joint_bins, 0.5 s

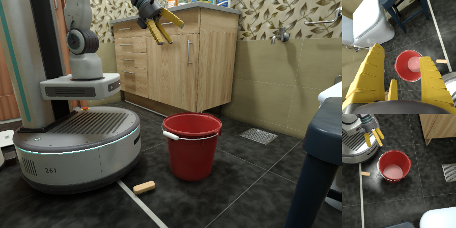R joints 15 -1 132 7 -146, 458 -106 635, 64 -17 -75, -62 -69 -37, 85. Torso joints 30. Camera 503 -894 601, -6 94 -32, 100 6 -1

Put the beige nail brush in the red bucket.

150 177 161 63 142 214 128
